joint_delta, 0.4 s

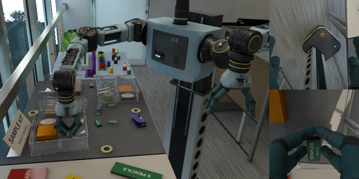R joints 88 17 -105 62 96 -75 -106, 570 -99 859, 0 0 -100, -87 49 0, 0, tips 19 -5 130, 19 8 130, -19 17 131, -19 -19 131. L joints 45 130 -33 135 -58 83 -30, 272 391 1063, 0 0 -100, 67 -74 0, 112, tips 19 66 131, 19 -66 131, -19 -66 131, -19 66 131. Torso joints 683. Base. Camera 985 691 1451, -63 -65 -42, -73 68 4

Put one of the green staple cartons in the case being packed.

R456487494469479533490501t500502499i500497498m500495498r500505498 B500500500
